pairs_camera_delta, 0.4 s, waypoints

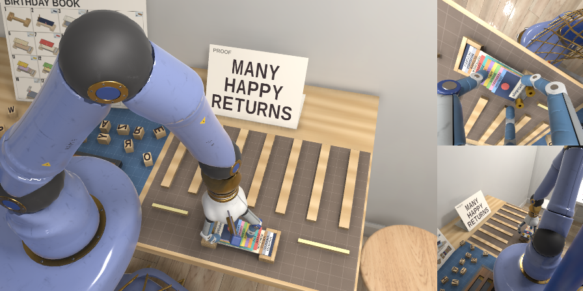R 18 176 935, 6 62 78, -95 -19 23, 75, tips 0 -51 146, 26 15 147, -48 28 147. Base. Camera 896, -7 -62 -78

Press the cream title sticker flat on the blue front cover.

position x=+0 y=+2 z=-1 rotation rx=+0.1 ry=+0.1 rz=+0.0 grip=-2 thumb thumb_x=+0 thumb_y=+0 thumb_z=+0 index index_x=-4 index_y=-1 index_z=-1 middle middle_x=+0 middle_y=+0 middle_z=+0 | base forward=+0 left=+0 turn_left=+0.0
